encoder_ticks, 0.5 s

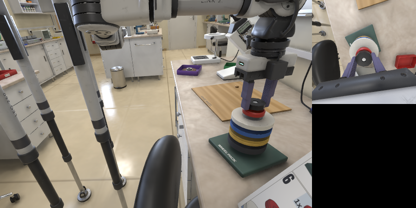R joints 103 103 -94 86 103 -87 83, 524 -497 927, 0 0 -100, 98 -21 0, 43. Torso joints 602. Base. Camera 176 -765 1140, 26 84 -47, 94 -34 -8
3222,3223,974,3021,3225,1062,2997,43,602,0,0,2048

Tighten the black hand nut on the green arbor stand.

3217,3256,934,3023,3261,1096,3521,33,602,0,0,2048
